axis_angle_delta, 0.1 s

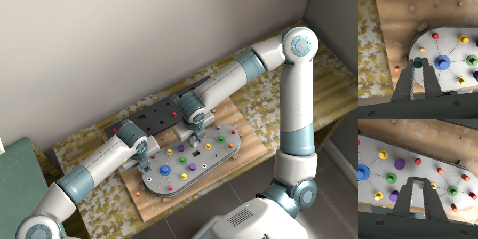R 421 -162 113, 1 -1 -100, -18 -98 1, 21. L 472 27 109, 0 1 -100, -20 -98 -1, 16. Base. Camera 37 157 1292, 37 -26 -89, -69 -72 -8

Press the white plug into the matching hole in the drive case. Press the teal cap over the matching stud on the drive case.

right position: -1.6 1.4 -0.6; rotation: 0.11 0.11 -0.99 3.8; gripper: 0.0
left position: 1.3 -1.4 0.0; rotation: -0.04 -0.03 1.00 10.0; gripper: 0.0
base: 0.0 0.0 0.0
